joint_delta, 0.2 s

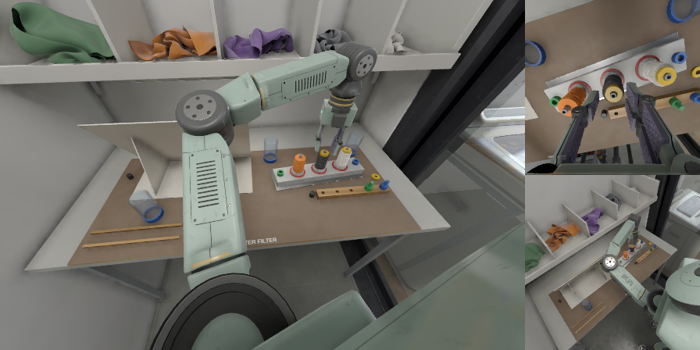R joints 4 110 82 86 71 99 -61, 569 -417 943, 0 0 -100, -55 -84 0, 40. Torso joints 577. Base. Head -24 47. Camera 229 -32 1306, 62 -28 -73, -41 -91 0

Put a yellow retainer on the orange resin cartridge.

R535522504463485515448500 B500500500
